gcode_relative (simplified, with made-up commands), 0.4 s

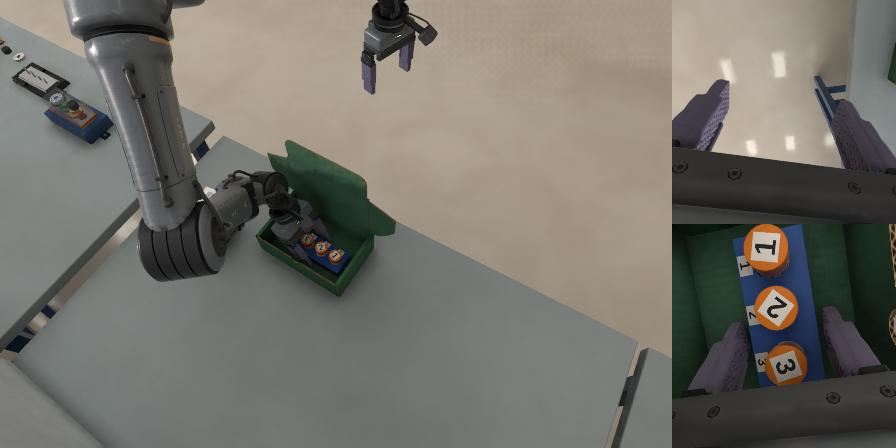R 192 -306 26, 37 -28 -88, -61 -79 0, 68. L 392 -30 283, 0 -4 -100, -81 -59 2, 94. Base. Camera 282 -748 932, -3 48 -87, 100 -6 -7

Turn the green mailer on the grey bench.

T1 G91 G1 X0.6 Y-0.7 Z51.4 A0.1 B0.0 C0.5 S67.8
